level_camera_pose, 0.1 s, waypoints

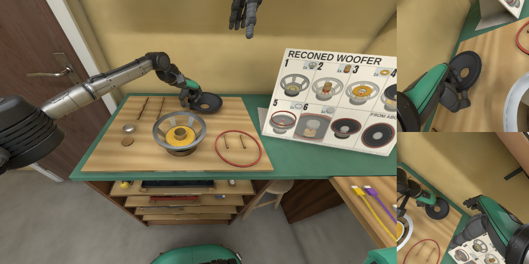R 105 51 409, 0 100 0, -11 0 99, 96, tips 15 -12 123, 21 106 124, 4 106 125, -13 107 122, -28 104 102. L -21 328 483, 4 100 3, -79 5 -61, 13, tips 18 -27 106, 17 -67 107, 6 -43 75, -10 -40 66, -21 -39 60. Camera 377, 2 72 70, 100 -2 0
R526513352500600500489500599096t500500500i500500500m500500500r500500500l500500500 L495582371504600503421505439013t500500500i500500500m500500500r500500500l500500500

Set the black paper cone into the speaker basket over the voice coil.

L495585371503600503420504440014
